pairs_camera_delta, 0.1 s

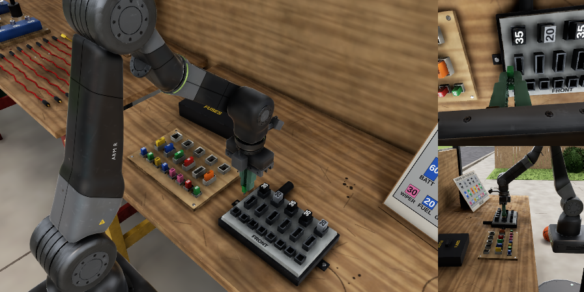R 71 92 965, 0 76 65, 71 45 -54, 8. Base. Camera 795, -1 -77 -64

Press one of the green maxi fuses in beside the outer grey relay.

position x=+39 y=+24 z=-30 rotation rx=-0.4 ry=+0.2 rz=-0.3 grip=-8 | base forward=+0 left=+0 turn_left=+0.0
